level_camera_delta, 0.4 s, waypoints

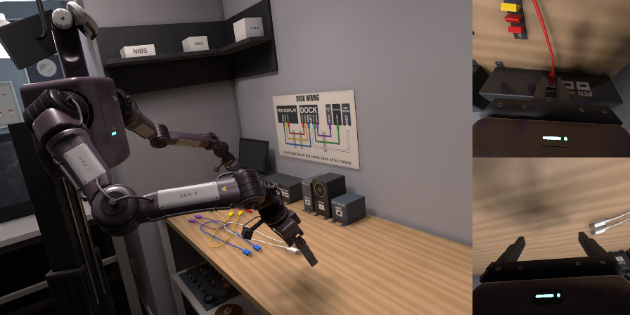R 105 463 801, 41 90 14, -33 1 94, 110. L -49 502 1693, 38 90 22, -49 0 87, 18. Base. Camera 554, -3 22 98, 99 15 0

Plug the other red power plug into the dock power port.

R500500500500500500500 L498497500500500500509 B500500500
